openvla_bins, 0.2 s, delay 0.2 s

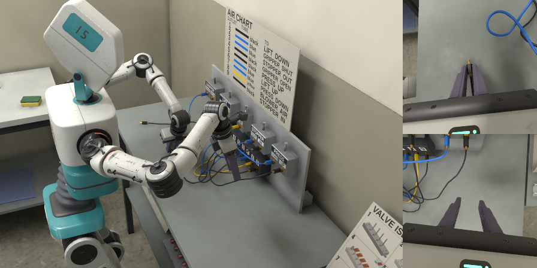R 113 130 1568, 26 78 57, 26 51 -82, 46. L -137 66 2051, -22 49 84, 91 -22 36, 14. Base. Camera 2010, 1 -85 -52

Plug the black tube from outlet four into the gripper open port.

128 128 128 128 128 128 93 131 97 116 127 159 147 1 128 128 128
